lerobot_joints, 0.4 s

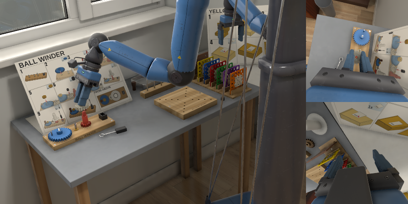R joints -5 22 93 0 -115 5, 550 -177 164, 0 0 -100, 0 -100 0, 94. L joints 49 3 109 -25 -96 -127, 284 594 140, -15 46 -87, 95 31 0, 21. Torso joints 697. Base. Camera -1037 717 776, 85 -26 -45, -33 -94 -7
{"right_j1.pos": -4.6, "right_j2.pos": 21.6, "right_j3.pos": 93.5, "right_j4.pos": 0.0, "right_j5.pos": -115.0, "right_j6.pos": 4.7, "right_grip.pos": 100, "left_j1.pos": 49.2, "left_j2.pos": 3.0, "left_j3.pos": 109.1, "left_j4.pos": -24.7, "left_j5.pos": -95.5, "left_j6.pos": -127.2, "left_grip.pos": 22, "t1.pos": 696.6, "forward.pos": 0.0, "left.pos": 0.0, "turn_left.pos": 0.0}

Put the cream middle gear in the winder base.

{"right_j1.pos": -4.6, "right_j2.pos": 21.5, "right_j3.pos": 93.5, "right_j4.pos": 0.0, "right_j5.pos": -115.0, "right_j6.pos": 4.6, "right_grip.pos": 100, "left_j1.pos": 51.4, "left_j2.pos": 5.5, "left_j3.pos": 97.0, "left_j4.pos": -24.2, "left_j5.pos": -84.0, "left_j6.pos": -127.2, "left_grip.pos": 0, "t1.pos": 696.6, "forward.pos": 0.0, "left.pos": 0.1, "turn_left.pos": 0.0}
